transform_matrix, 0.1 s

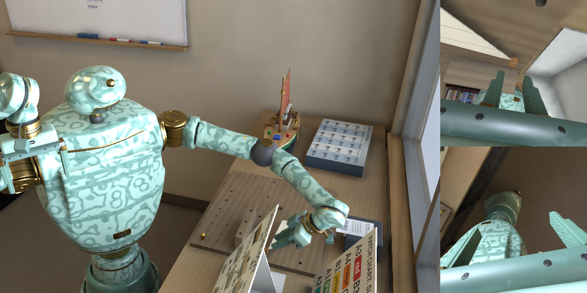R 303 -199 1278, 0 0 -100, 0 -100 0, 110. L 467 388 921, -53 -46 -71, 64 -77 2, 30. Base. Camera 1168 -246 1800, -74 45 -50, 53 85 -1
right matrix: 1.000 0.000 -0.001 0.303 0.000 -1.000 -0.001 -0.199 -0.001 0.001 -1.000 1.278; gripper: 0.110
left matrix: 0.551 0.641 -0.534 0.467 0.445 -0.767 -0.462 0.388 -0.706 0.017 -0.708 0.921; gripper: 0.030
base: 0.000 0.000 0.000

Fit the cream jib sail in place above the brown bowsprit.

left matrix: 0.554 0.634 -0.540 0.465 0.445 -0.774 -0.451 0.385 -0.704 0.009 -0.711 0.913
